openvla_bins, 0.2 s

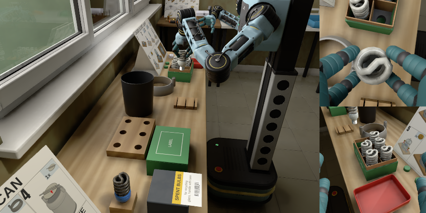R 280 -509 1607, -53 66 -53, -83 -28 48, 112, tips 19 -66 131, 19 66 131, -19 66 131, -19 -66 131. L 119 -275 1272, 1 53 85, 100 1 -2, 29, tips 19 23 130, 19 -23 130, -19 -22 131, -19 22 130. Base. Camera 1373, 0 -86 -51

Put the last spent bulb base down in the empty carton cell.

128 128 128 128 128 128 255 128 128 128 128 128 128 128 128 128 128 128 128 134 120 154 127 145 137 33 128 128 128 128 128 128 128 128 128 128 128 128 128 128 128
